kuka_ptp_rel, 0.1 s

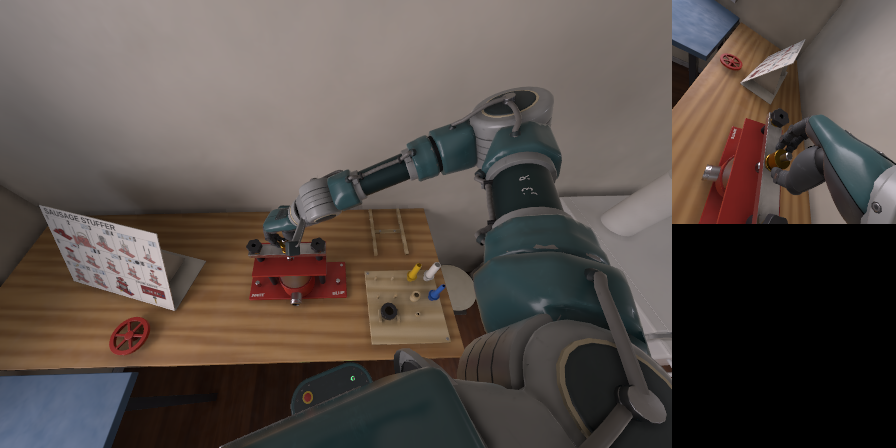R joints 89 40 -118 115 49 -33 44, 461 -3 280, 0 1 -100, 60 80 0, 22, tips 14 26 124, 24 63 125, 6 63 125, -10 43 56, -22 42 51. Torso joints 896. Base. Camera 119 -28 835, 53 -18 -83, -33 -94 0

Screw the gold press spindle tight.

PTP_REL {A1 -4.19, A2 -0.87, A3 3.62, A4 1.51, A5 -6.14, A6 -9.54, A7 11.58}
GRIP(7.7)
SET_torso({t1 3.5})
